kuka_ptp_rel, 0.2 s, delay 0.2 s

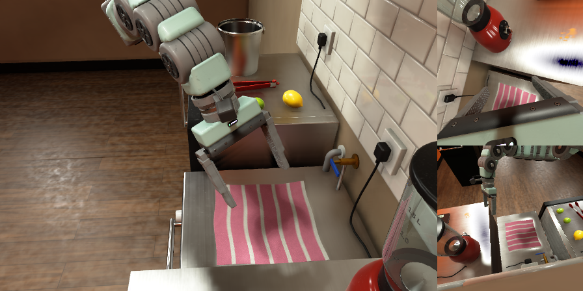R joints 58 8 36 21 -94 30 4, 256 -555 1095, 41 -21 -89, -84 -46 -28, 110. Torso joints 495. Base. Camera 167 -989 1517, 4 79 -61, 100 -5 -1

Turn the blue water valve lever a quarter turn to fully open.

PTP_REL {A1 0.02, A2 0.01, A3 0.01, A4 -0.02, A5 -0.01, A6 0.01, A7 -0.10}
SET_base({forward 34.5, left 9.9, turn_left -3.09})
